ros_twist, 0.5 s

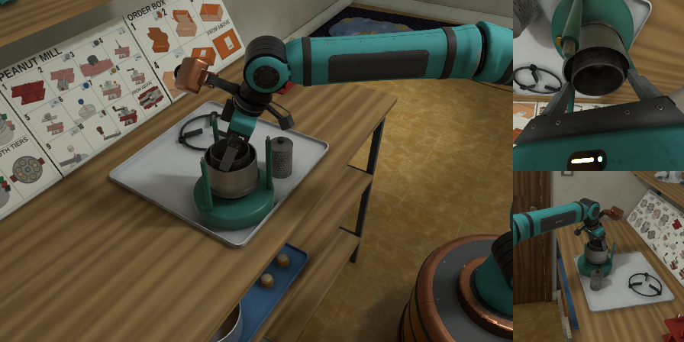R 784 294 170, 37 11 -92, -29 96 0, 100. Camera 411 921 751, 33 -67 -67, -91 -41 -4

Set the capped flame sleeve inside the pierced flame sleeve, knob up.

twist: {linear: {x: -0.017, y: -0.043, z: 0.067}, angular: {x: 0.00, y: 0.00, z: -0.02}}
gripper: {position: 0.100}
